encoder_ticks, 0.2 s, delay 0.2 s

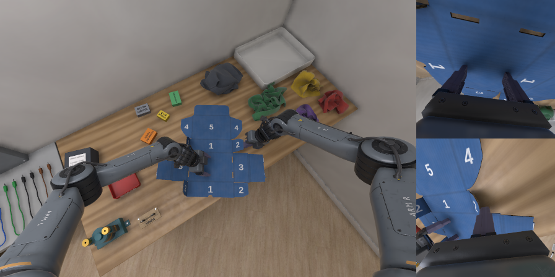R joints 66 31 -110 66 -39 10 -52, 513 -188 53, 1 35 -94, -3 -94 -35, 0. L joints 45 22 -89 72 -41 -9 32, 414 4 20, -1 -47 -88, 100 -2 0, 79. Torso joints 713. Base. Head 0 69. Camera 216 0 900, 36 0 -93, 0 -100 0
2797,2405,795,2795,1599,2162,1458,0,2565,2300,1038,2866,1579,1941,2413,79,713,0,0,2048,2048,2830

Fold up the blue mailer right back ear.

2806,2321,803,2796,1551,2086,1527,0,2557,2290,1033,2849,1591,1944,2404,79,712,0,0,2048,2048,2830
